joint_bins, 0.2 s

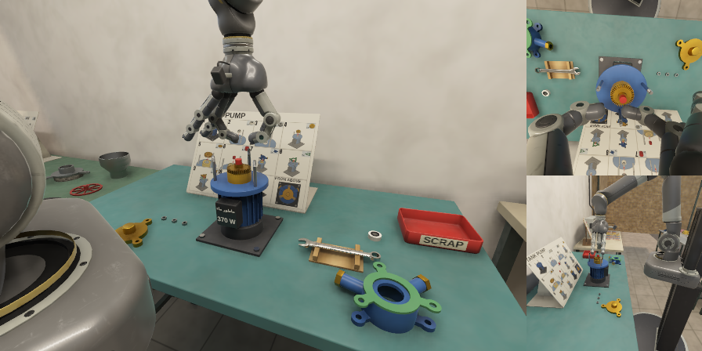R joints 4 6 24 117 -22 67 -109, 467 136 239, 0 -1 -100, -38 92 -1, 24, tips 0 -26 158, 30 125 157, 0 22 160, -30 121 160. Torso joints 732. Camera 104 -285 371, 66 66 -36, 70 -71 -2

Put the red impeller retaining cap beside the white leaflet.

122 135 131 130 127 118 143 27 128 129 127 128 125 130 128 127 127 128 126 130 128
